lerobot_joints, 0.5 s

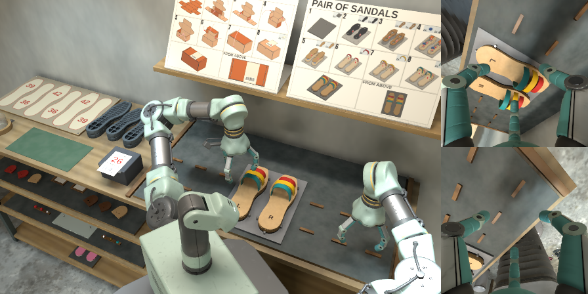R joints 109 18 -93 85 -111 117 -15, 518 -61 118, 0 0 -100, -74 -67 0, 93, tips 0 -55 147, 48 28 147, -47 27 147. L joints 127 71 -95 125 -109 129 105, 338 333 151, 4 -6 -100, -7 100 -6, 93, tips 0 55 147, 47 -27 147, -47 -27 147. Torso joints 183. Base. Camera -174 -482 1076, 37 66 -65, 86 -50 -2
{"right_j1.pos": 109.1, "right_j2.pos": 18.4, "right_j3.pos": -92.7, "right_j4.pos": 84.5, "right_j5.pos": -111.5, "right_j6.pos": 116.7, "right_j7.pos": -15.0, "right_grip.pos": 66, "right_thumb_x.pos": 0.0, "right_thumb_y.pos": -54.9, "right_thumb_z.pos": 146.8, "right_index_x.pos": 47.5, "right_index_y.pos": 27.6, "right_index_z.pos": 146.8, "right_middle_x.pos": -47.2, "right_middle_y.pos": 27.0, "right_middle_z.pos": 146.8, "left_j1.pos": 126.6, "left_j2.pos": 70.6, "left_j3.pos": -95.0, "left_j4.pos": 124.5, "left_j5.pos": -109.5, "left_j6.pos": 129.4, "left_j7.pos": 105.1, "left_grip.pos": 66, "left_thumb_x.pos": 0.0, "left_thumb_y.pos": 54.9, "left_thumb_z.pos": 146.9, "left_index_x.pos": 47.2, "left_index_y.pos": -27.2, "left_index_z.pos": 146.5, "left_middle_x.pos": -47.0, "left_middle_y.pos": -27.1, "left_middle_z.pos": 146.7, "t1.pos": 182.6, "forward.pos": 0.0, "left.pos": 0.0, "turn_left.pos": 0.0}

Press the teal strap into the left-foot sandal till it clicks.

{"right_j1.pos": 109.1, "right_j2.pos": 18.4, "right_j3.pos": -92.7, "right_j4.pos": 84.4, "right_j5.pos": -111.5, "right_j6.pos": 116.7, "right_j7.pos": -15.0, "right_grip.pos": 66, "right_thumb_x.pos": 0.0, "right_thumb_y.pos": -55.1, "right_thumb_z.pos": 146.8, "right_index_x.pos": 47.7, "right_index_y.pos": 27.5, "right_index_z.pos": 146.7, "right_middle_x.pos": -47.4, "right_middle_y.pos": 27.3, "right_middle_z.pos": 146.8, "left_j1.pos": 129.1, "left_j2.pos": 71.4, "left_j3.pos": -83.1, "left_j4.pos": 127.9, "left_j5.pos": -95.4, "left_j6.pos": 123.4, "left_j7.pos": 117.0, "left_grip.pos": 66, "left_thumb_x.pos": 0.0, "left_thumb_y.pos": 55.4, "left_thumb_z.pos": 146.9, "left_index_x.pos": 47.3, "left_index_y.pos": -27.1, "left_index_z.pos": 146.5, "left_middle_x.pos": -47.5, "left_middle_y.pos": -27.3, "left_middle_z.pos": 146.7, "t1.pos": 182.6, "forward.pos": 0.0, "left.pos": 0.0, "turn_left.pos": 0.0}
